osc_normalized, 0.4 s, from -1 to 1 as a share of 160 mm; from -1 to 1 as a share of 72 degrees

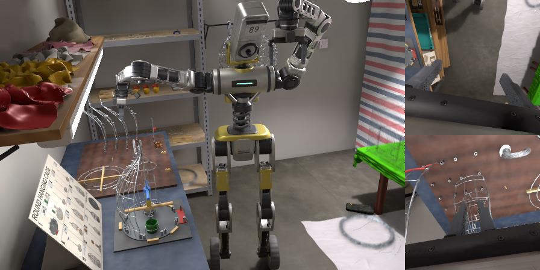R -29 -643 197, 3 -15 -99, 98 22 0, 21. L 379 136 531, 0 0 -100, 0 100 0, 110. Base. Camera 1693 -162 791, -92 -3 -38, -1 100 -6

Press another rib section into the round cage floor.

[0.000, 0.008, 0.118, 0.000, 0.000, 0.000, 1.00, 0.000, 0.000, 0.000, 0.000, 0.000, 0.000, -1.00, 0.000, 0.000, 0.000]
